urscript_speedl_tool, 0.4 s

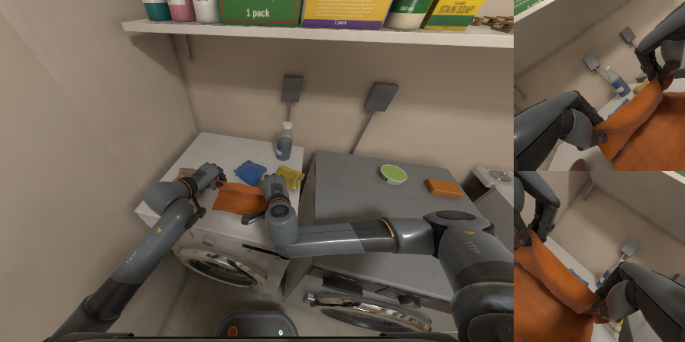R 44 487 380, 0 86 50, 2 -50 86, 0, tips 16 40 123, 24 49 124, 6 49 125, -13 48 121. L -129 476 407, 24 87 44, -41 50 -76, 0, tips 16 -38 124, 24 -53 125, 6 -51 125, -13 -47 121. Base. Head 0 46. Camera 1415, 0 72 70, 100 0 0

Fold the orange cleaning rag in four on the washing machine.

speedl(in_tool([0.005, -0.063, 0.011, -0.08, 0.00, 0.00]), a=5) # right
rq_move(255) # right
set_thumb([0.000, 0.000, 0.000]) # right
set_index([0.000, 0.000, 0.000]) # right
set_middle([0.000, 0.000, 0.000]) # right
set_ring([0.000, 0.000, 0.000]) # right
speedl(in_tool([0.019, 0.071, 0.015, 0.11, 0.00, 0.00]), a=5) # left
rq_move(255) # left
set_thumb([0.000, 0.000, 0.000]) # left
set_index([0.000, 0.000, 0.000]) # left
set_middle([0.000, 0.000, 0.000]) # left
set_ring([0.000, 0.000, 0.000]) # left
set_base([0.000, 0.000, 0.000])
set_head([0.00, 0.00])
